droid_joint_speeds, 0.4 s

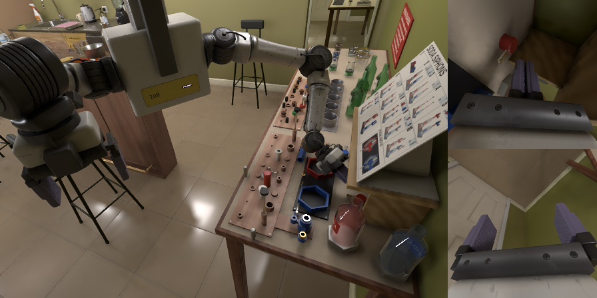R joints 120 39 -105 84 -68 97 -137, 567 -253 485, 0 0 -100, 0 100 0, 94. L joints 58 66 -102 100 -17 -50 29, 543 446 71, 86 23 -46, 43 16 89, 2. Torso joints 455. Base. Camera 910 -150 751, -71 28 -65, 44 89 -10

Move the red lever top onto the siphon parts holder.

[0.00, 0.00, 0.00, 0.00, 0.00, 0.00, 0.00, 0.00, 0.02, -0.29, 0.05, -0.48, 0.27, 0.06, -0.09, 0.94, 0.000, 0.000, 0.000, 0.000]
